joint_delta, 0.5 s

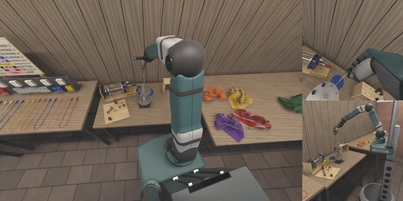R joints -1 22 98 19 18, 677 34 425, 8 19 -98, 97 -23 4, 1, tips 16 36 124, 16 59 125, 7 45 63. Torso joints 704. Camera 9 154 926, 56 -15 -82, -26 -96 0

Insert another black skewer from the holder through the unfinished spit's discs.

R488500506497503499t502511496i502490496m500500500
